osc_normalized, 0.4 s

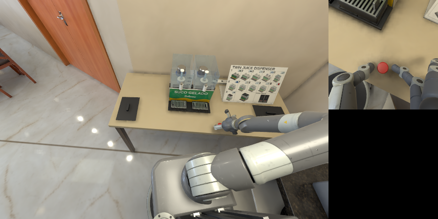R 418 -337 34, 47 5 -88, 17 -98 4, 46, tips 0 -36 175, 30 123 159, 0 33 178, -30 125 157. Base. Camera 11 146 921, 56 -8 -82, -15 -99 0

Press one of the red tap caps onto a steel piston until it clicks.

[0.001, 0.002, -0.016, 0.000, 0.000, 0.000, 0.46, 0.000, 0.020, 0.000, 0.000, 0.000, 0.000, 0.000, -0.026, 0.000, 0.000, 0.000, 0.000, 0.000, 0.000, 0.000]
